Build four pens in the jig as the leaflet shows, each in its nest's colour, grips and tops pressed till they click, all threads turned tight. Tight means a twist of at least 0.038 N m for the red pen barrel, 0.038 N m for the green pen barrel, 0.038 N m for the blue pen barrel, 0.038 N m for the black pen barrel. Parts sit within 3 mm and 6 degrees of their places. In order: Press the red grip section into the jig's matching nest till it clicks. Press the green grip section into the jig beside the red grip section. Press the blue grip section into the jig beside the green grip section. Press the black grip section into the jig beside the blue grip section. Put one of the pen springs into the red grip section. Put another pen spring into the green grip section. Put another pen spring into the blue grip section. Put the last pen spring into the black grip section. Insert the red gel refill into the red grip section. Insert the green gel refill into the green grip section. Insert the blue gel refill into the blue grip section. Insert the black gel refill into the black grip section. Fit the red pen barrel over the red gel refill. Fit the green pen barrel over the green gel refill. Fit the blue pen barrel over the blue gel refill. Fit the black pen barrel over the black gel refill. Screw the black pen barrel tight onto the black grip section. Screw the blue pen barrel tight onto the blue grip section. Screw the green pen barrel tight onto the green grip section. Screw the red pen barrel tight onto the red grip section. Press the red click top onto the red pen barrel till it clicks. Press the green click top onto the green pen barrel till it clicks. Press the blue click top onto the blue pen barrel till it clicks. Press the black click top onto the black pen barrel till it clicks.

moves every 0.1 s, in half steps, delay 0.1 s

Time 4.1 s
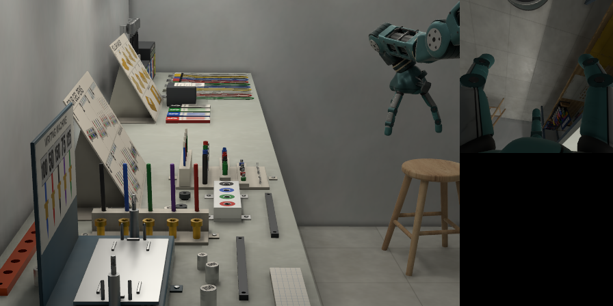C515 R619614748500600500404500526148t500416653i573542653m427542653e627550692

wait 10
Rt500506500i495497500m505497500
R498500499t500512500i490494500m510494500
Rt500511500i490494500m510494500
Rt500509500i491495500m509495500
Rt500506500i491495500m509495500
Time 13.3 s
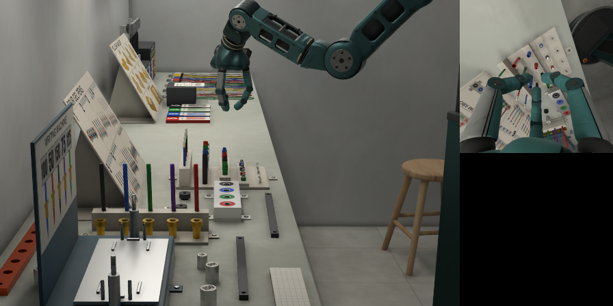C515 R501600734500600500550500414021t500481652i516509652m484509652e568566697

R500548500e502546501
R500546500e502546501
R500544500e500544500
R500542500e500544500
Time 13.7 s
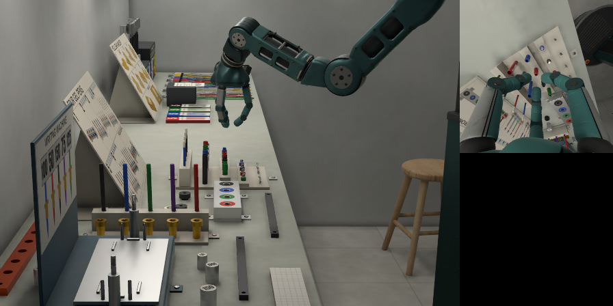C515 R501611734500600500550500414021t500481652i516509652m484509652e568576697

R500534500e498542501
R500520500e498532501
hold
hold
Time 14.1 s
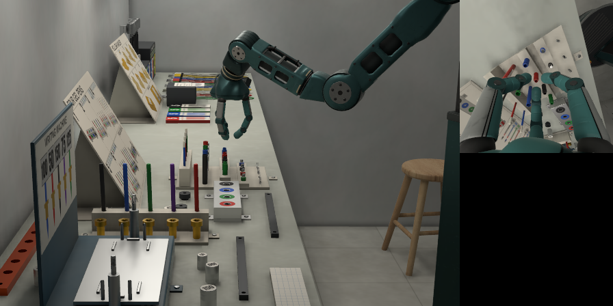C515 R501617734500600500550500414021t500481652i516509652m484509652e568582697

hold
hold
hold
R496504493500498500500
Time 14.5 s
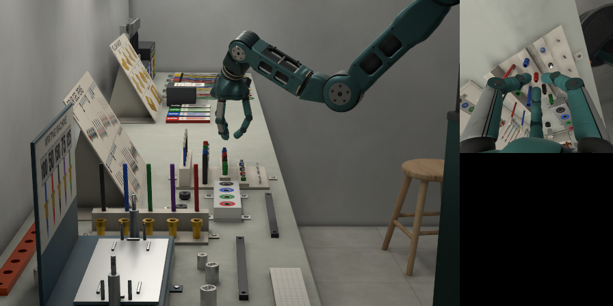C515 R501617734500600500550500414021t500481652i516509652m484509652e568582697

R490508483500496500500
R486520476
R486534476
R490550483
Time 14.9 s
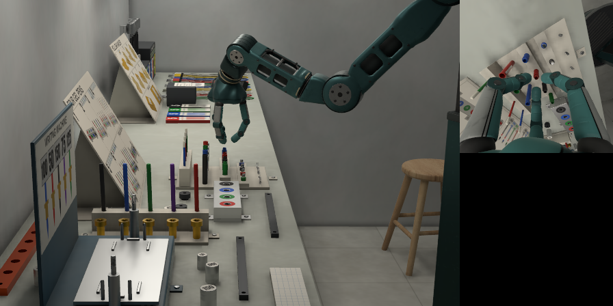C515 R498620730500600500552500414021t500481652i516509652m484509652e567582695

R496554493
R501544498
R500528500t500503500i498499500m502499500
R500514500t500505500i496498500m504498500
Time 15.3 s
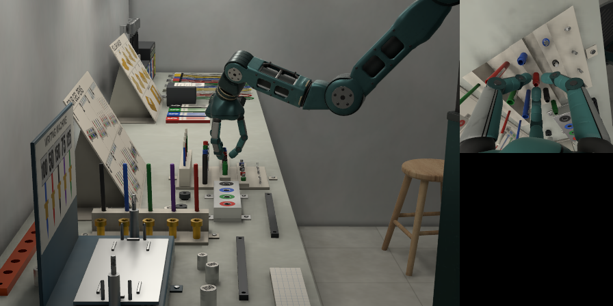C515 R498629729500600500552500414020t500482652i516509652m484509652e569584694

R500506500t500505500
R500502500t500505500i496498500m504498500
Rt500505500i496498500m504498500
R500502500t500503500i496497500m504498500
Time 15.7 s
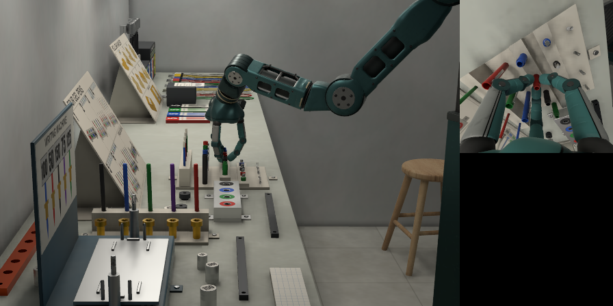C515 R498630729500600500552500414011t500487653i512507653m488507653e569584694

Rt500502498i497498498m503498498
R502504501t500504497i494497496m506497496
hold
hold
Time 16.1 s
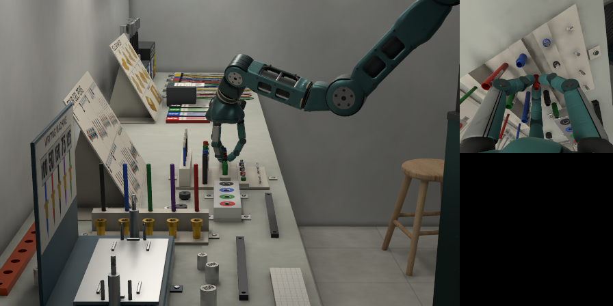C515 R498631729500600500552500414008t500488652i511506652m489506652e569584694

R500502500
hold
hold
R500492500
R500478500
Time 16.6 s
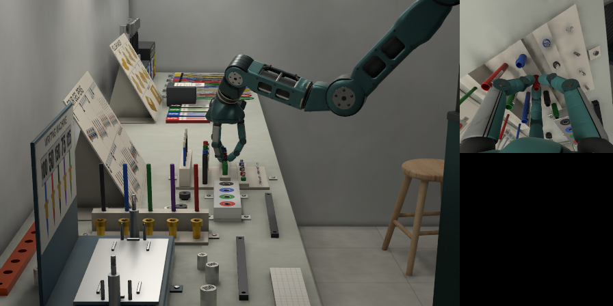C515 R498631729500600500552500414008t500488652i511506652m489506652e569584694

R498454501
R499436498
R502430486499500504500
R504440468498500506500
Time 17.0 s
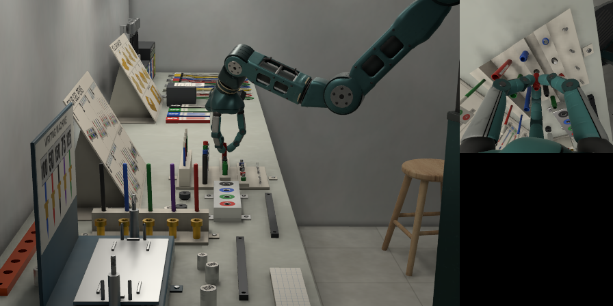C515 R498620728499600500552500414008t500488652i511506652m489506652e567582694

R506458439498500506500
R506476415501500504500
R506492398501500504500
R506498390500500506500
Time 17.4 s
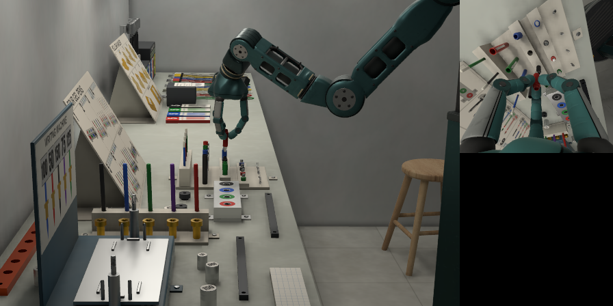C515 R499613715495600500552503414008t500488652i511506652m489506652e569585687

R508500390498500506500
R508500390498500506500
R508500390498500506500
R509502389498500506500
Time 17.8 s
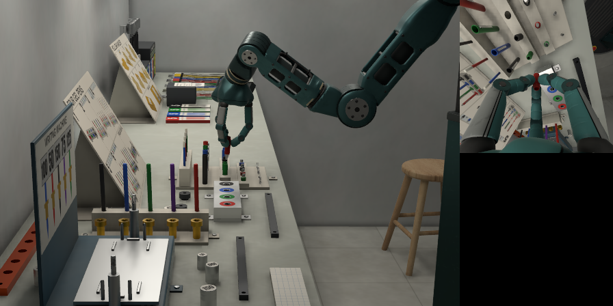C515 R500613695491600500551505414008t500488652i511506652m489506652e572588679

R509500389498500506500
R507500388498500506500
R506502390498500506500
R508506390498500506500
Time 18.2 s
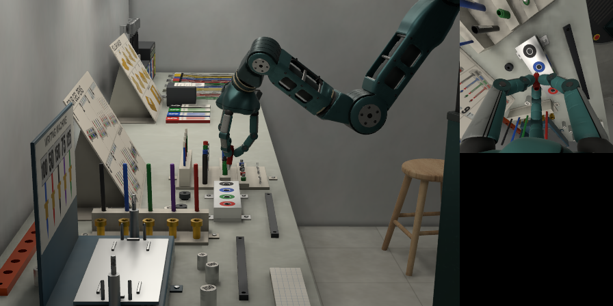C515 R501613669485599500551507414008t500488652i511506652m489506652e575589666

R508518401500500506500
R507532417500500506500
R505534443
R502528468
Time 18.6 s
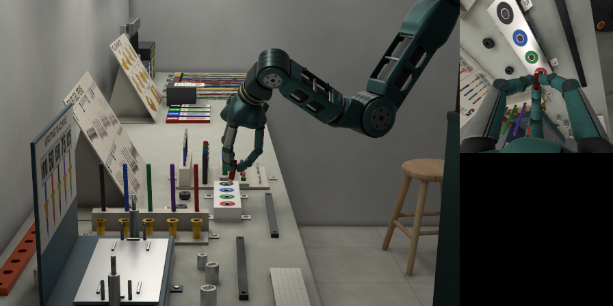C515 R503617649481598500550510414008t500488652i511506652m489506652e578589659

R499516487
R501508498
R500502500
hold
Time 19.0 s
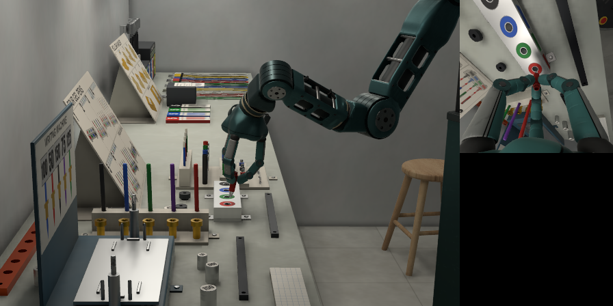C515 R503620647481598500550510414008t500488652i511506652m489506652e578589658

R500500500
hold
R499502502
R495508503
R493514502500498500500
R491520502i496496498m504496498
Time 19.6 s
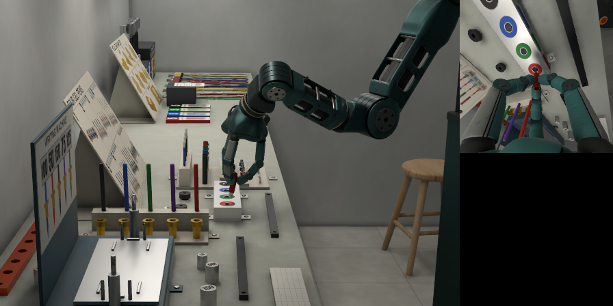C515 R502621647481598500550510414009t500488652i511506652m489506652e578589658

R494524500
R494522500
R494518500
R496514501i496496497m505496497
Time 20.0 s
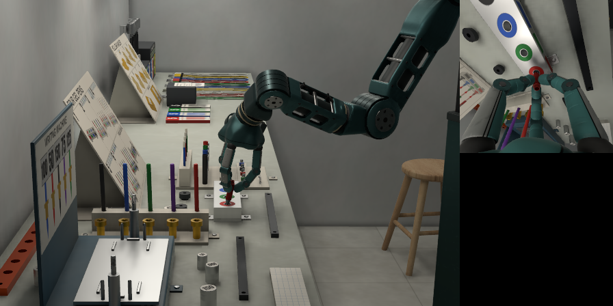C515 R501626647481598500551510415009t500488652i511507652m489507652e578589659

R500510500i496496497m505496497
R504506499i496496497m505496497
R504502499i496496498m504496498
R504502501i496496498m504496498
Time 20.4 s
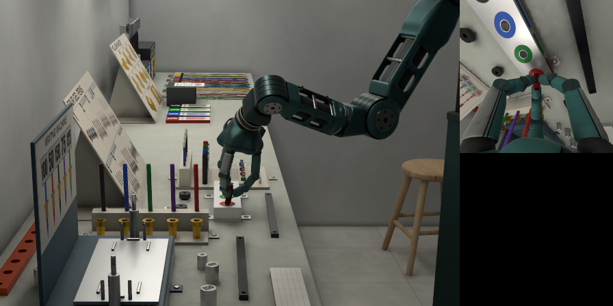C515 R501628647481598500551510415009t500488652i511507652m489506652e579589659

R502504501i496496498m504496498
R498506499501500496500i496496497m505496497
R496506499500500492500t500503499i497497498m503497498
R496504501i497497498m503497498
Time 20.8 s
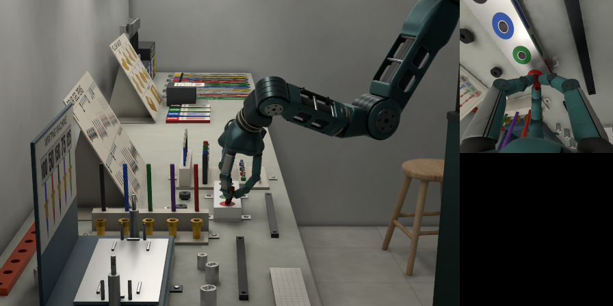C515 R501629647482598500551509415009t500488652i511507652m489507652e579589659

Ri497497499m503497499
Ri497497499m503497499
Ri497497498m503497498
R500500500501500498500t500506497i494495496m507494496
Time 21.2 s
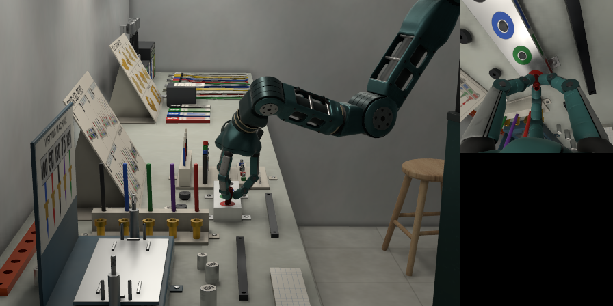C515 R500629647484599500551508415009t500488652i511507652m488507653e577588659

R496502499501500490500t500512494i486491491m514490491
R492504500501500482500t500519490i479486485m522485484
R490504499499500479500t500520489i477485483m524484482
R490506499499500481500i478486483m524484481
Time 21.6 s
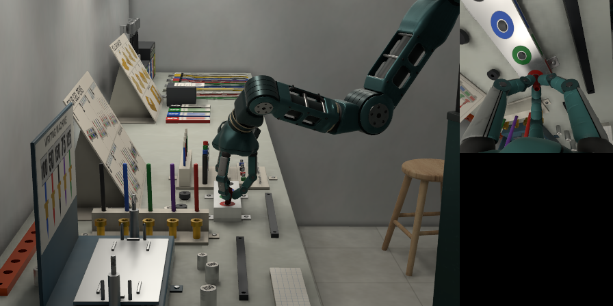C515 R500630647493600500552504415006t500490652i510506651m489506652e571584657

R494510498t500518489i478486484m525484481
R499514498501500496500i478486484m525484481
R502520499t500520488i477486483m526483480
R502526499t500522486i474484479m529482476
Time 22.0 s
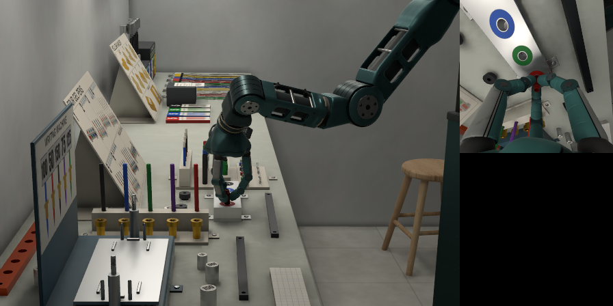C515 R499631647500600500552500415006t500490651i509505651m489506652e568582657

R502528499t500524484i471483476m532480473
Rt500526482i469482473m533481472
R501514498
R499504496
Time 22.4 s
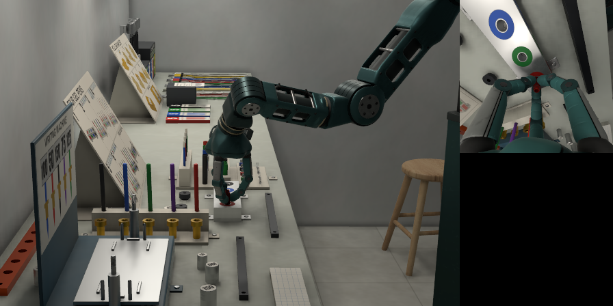C515 R499631647499600500552501415005t500491651i509505650m489506651e568582657

R499498498
R499494498
hold
hold
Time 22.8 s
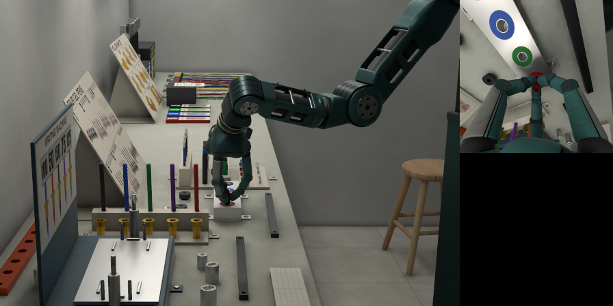C515 R499631647500600500552500415005t500491651i509505650m489506652e568582657

R500500500500500500500
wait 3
Rt500522486i473484479m529483477
Rt500510495i488493493m514492493
Rt500499500i499500500m500500501
Ri501500500m499500500
Rt500499499i501501499m499501499
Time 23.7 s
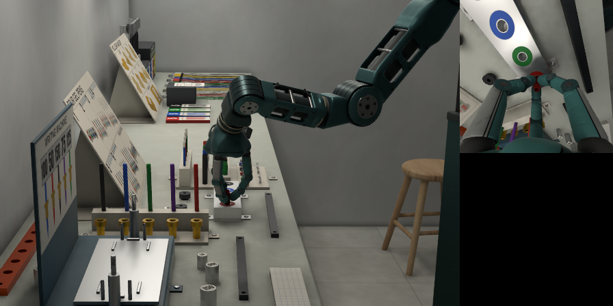C515 R499631647500600500552500415009t500488652i511506652m487507653e568582657

Rt500499499i501501499m499501499
R500500500t500497499i502501499m497502499
Ri502501500
Rt500498500i502501500m499501500
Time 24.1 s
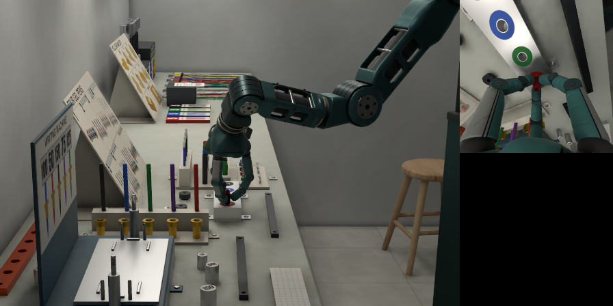C515 R499631647500600500552500415013t500486651i513507651m486508652e568582657

Rt500498501
Rt500497501i502501501m500500501
R501490498t500497501m499500501
R499478498499500502500
R499464498i501501501
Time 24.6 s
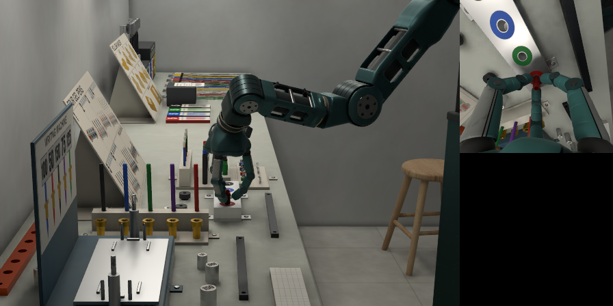C515 R499630647500600500552500415019t500482652i515509652m484509652e568581657

R500456500
R499460512
R500476531
R499490560
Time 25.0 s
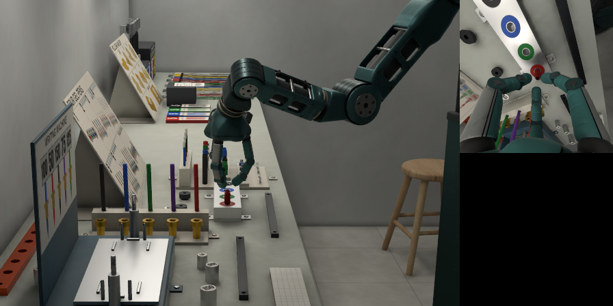C515 R498622648499600500552500415020t500482652i516509652m484509653e567581657

R498498584
R498500601
R499502607
R498500609
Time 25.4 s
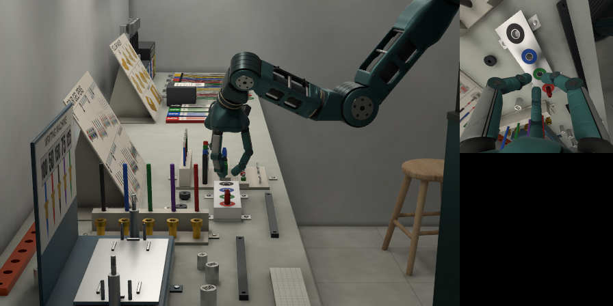C515 R498621666500600500552500415020t500482652i516509652m484509653e568584664

R499500612
R498500611
R498500609
R499500599
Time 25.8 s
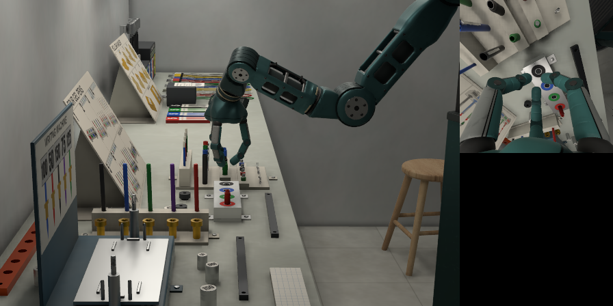C515 R498621691500600500552500415020t500482652i516509652m484509653e569586678

R500502587
R498506562
R499512537
R500512515
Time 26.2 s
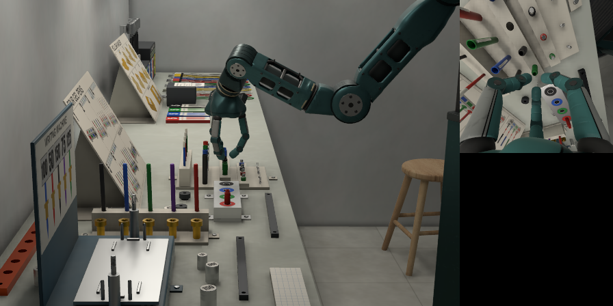C515 R498622705500600500552500415020t500482652i516509652m484509653e569585684

R501508504
R500502500
hold
hold
R501512498
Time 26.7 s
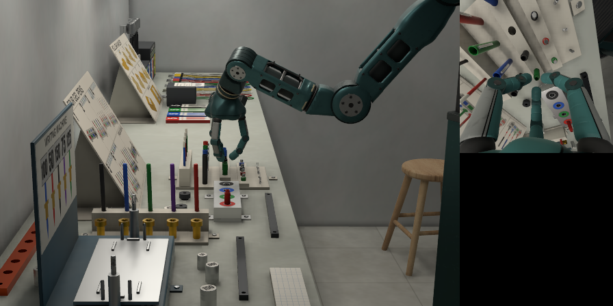C515 R498623706500600500552500415020t500482652i516509652m484509653e570586684

R501524498
R501532498
R500528500t500502500i498499500m503499500
R500520500t500504500i496498500m504497500
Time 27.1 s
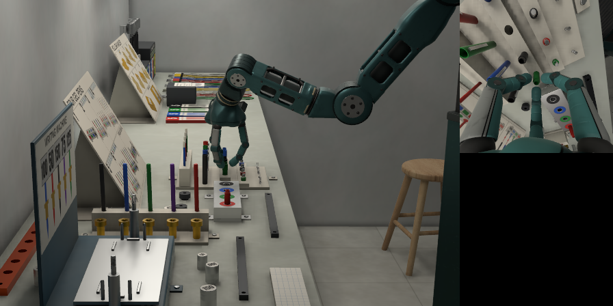C515 R498629705500600500552500415019t500482652i516509652m484509653e571587684

Rm505497500
R500502500t500504501i496498500m505497500
Rt500504501i496498500m505497500
R500502500t500500501i498499500m501499500
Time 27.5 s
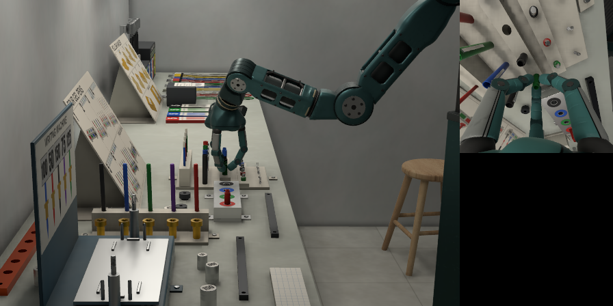C515 R498630705500600500552500415010t500487653i512507653m489506653e571587684

Rt500503498i496497497m505497497
R500504500t500504497i494497496m506496496
hold
Rm505497497
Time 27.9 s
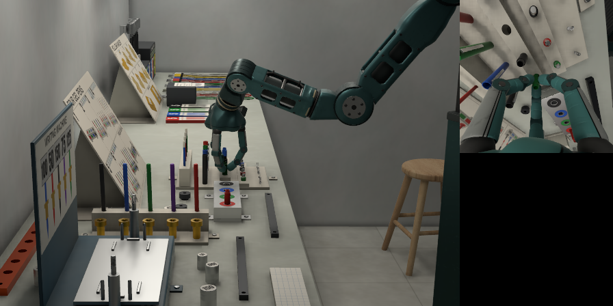C515 R498630705500600500552500415008t500487652i511506652m490506652e571587684

hold
Ri496497498
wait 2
R500492500
R500478500
R499458502
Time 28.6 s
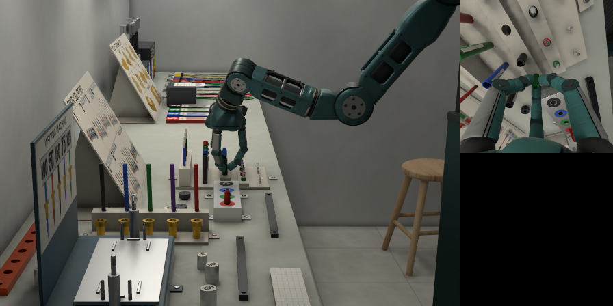C515 R498629705500600500552500415008t500487652i511506652m490506652e571587684

R501444498
R501448488499500504500
R503462472500500508500
R506480446499500510500
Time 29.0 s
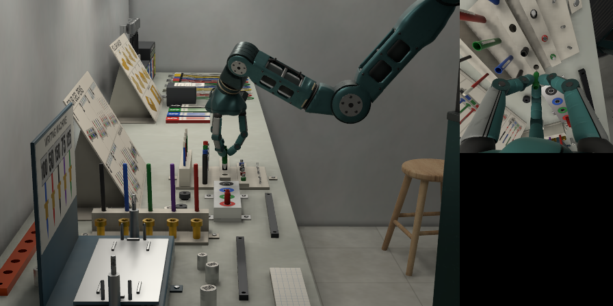C515 R498619703497600500552502415008t500487652i511506652m490506652e570586683

R509492420499502510500
R510500401499500510500
R512502391500500508500
R511500389499500510500
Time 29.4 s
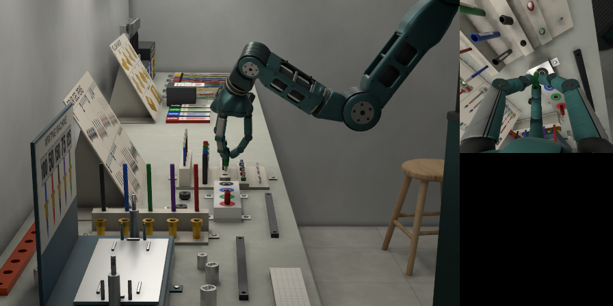C515 R500618684489599500552506415008t500487652i511506652m490506652e574589674

R513500390499500510500
R512502402499500510500
R510502416499500510500
R505508443
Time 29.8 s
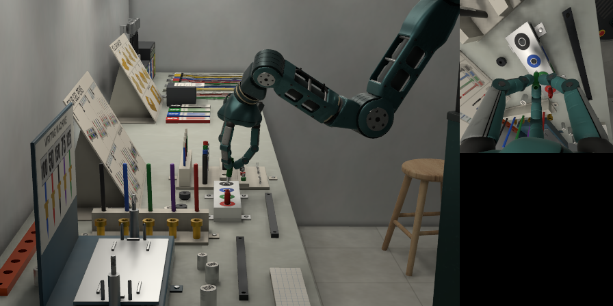C515 R501618665482598500551509414008t500487652i511506652m490506652e578590667

R502514468t500504498i496496498m504497498
R499512487i496496498m504497498
Ri496496498m504497498
R500502500i496496498m504497498
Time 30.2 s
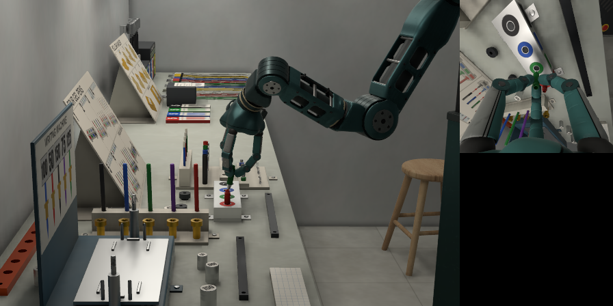C515 R502620659481598500551510414008t500487652i511506652m490506652e579591664

Ri496496498m504497498
Ri496496498m504497498
Ri496496498m504496498
Ri496496498
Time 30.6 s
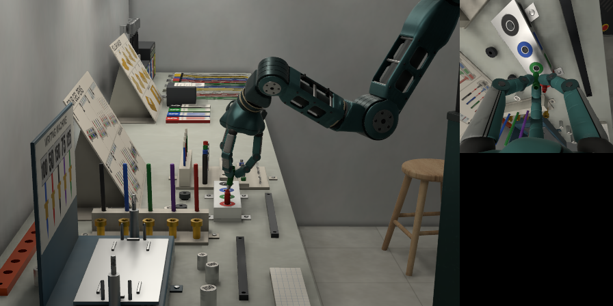C515 R502620659481598500551510414009t500487652i511506652m490506653e579591664

R500506500i496496498m505496497
R500514500i496496498m505496497
R498520501i496496497m505496497
R494522500i496496497m504496497
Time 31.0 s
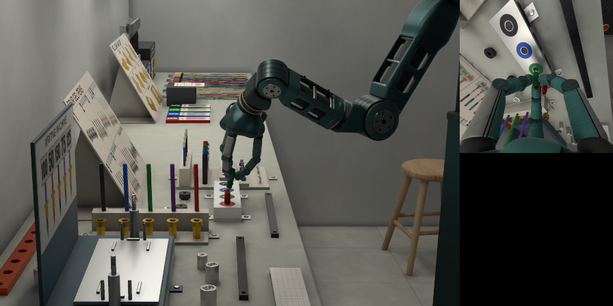C515 R502622659481598500551510415009t500487652i511506653m490506653e580591664

R494522500i496496497m504496497
R494520500i497496498m504496498
R496516501t500505498i497496498m504496498
R500510500i497496498m504496498
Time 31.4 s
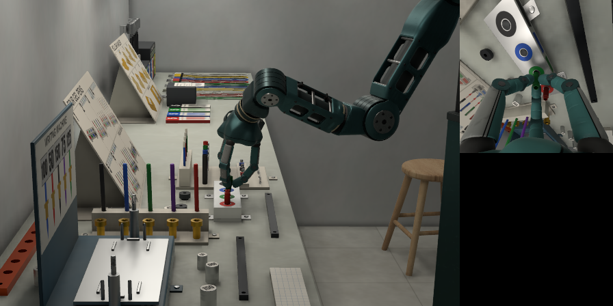C515 R500627659481598500551510414009t500487652i511506652m490506653e580591665

Ri497496498m504496497
R504502499i497496498m505496497
R504504501i496496498m504496497
R502506501i496496498m504496498
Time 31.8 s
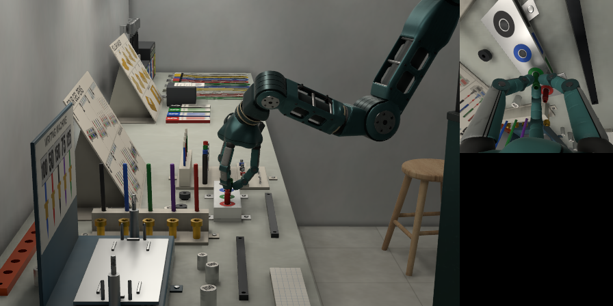C515 R501628659481598500551510415009t500487652i511506652m490506652e581592665

R498506499501500496500i496496498m504496498
R496506499500500492500i496496498m504496498
Ri496496497m504496497
Ri496496497m504496497
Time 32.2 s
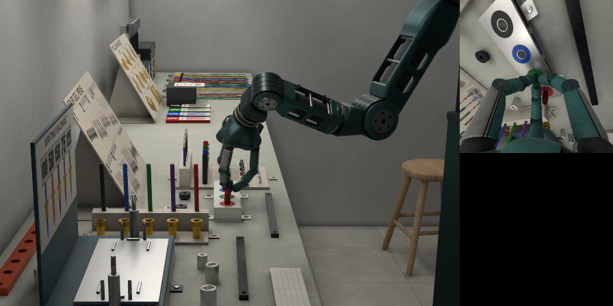C515 R500629659484599500551508414009t500487652i511506652m490506653e579591664

Ri496496498m504496498
Ri497496498m504496498
R500500500501500498500t500507496i493494496m508494495
R496502501501500490500t500515491i482488488m519488487
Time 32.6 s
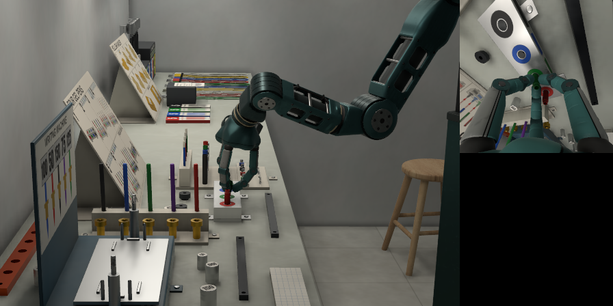C515 R500629659484599500551508414009t500487652i511506652m489506653e579591664

R492504500501500482500t500524484i472482477m529482476
R490504499499500479500t500527481i469480472m532480471
R490504499499500481500i469481473m532481472
R496510501499500487500i470481474m531481473
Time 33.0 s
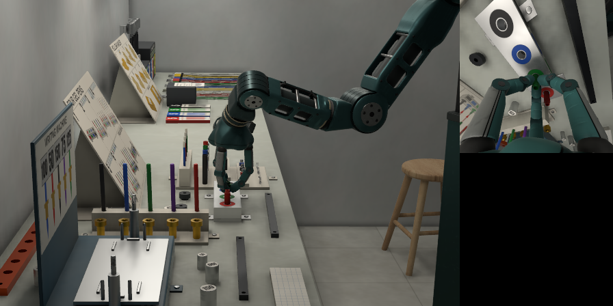C515 R499630659498600500552501415005t500488651i509505651m491505651e571585663

R500516500t500527482i470481474m531481473
R502520501i470481474m531481473
R504526501i470481474m531481473
R504528501i471481474m531481473
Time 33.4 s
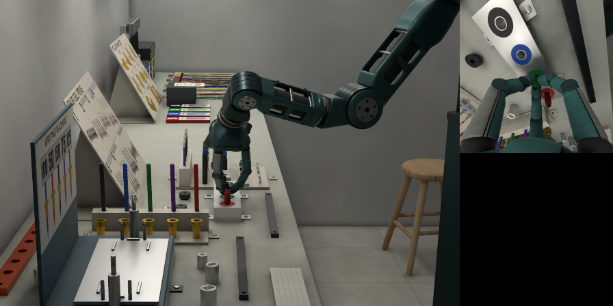C515 R499631659499600500552500414005t500488651i509505651m491505651e570584663

Rt500526483i469482473m532482472
R502516501
R500504500501500498500
R498498499
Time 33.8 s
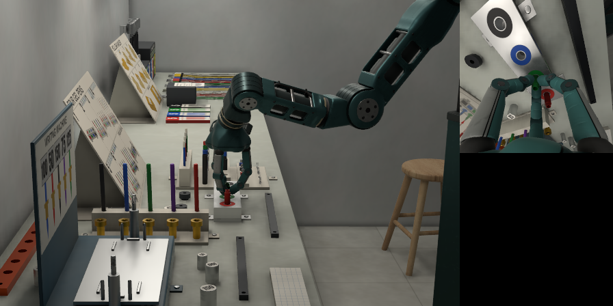C515 R499631659499600500552500414005t500488651i509505650m492505651e570585663

R498494499
hold
hold
R500500500500500500500
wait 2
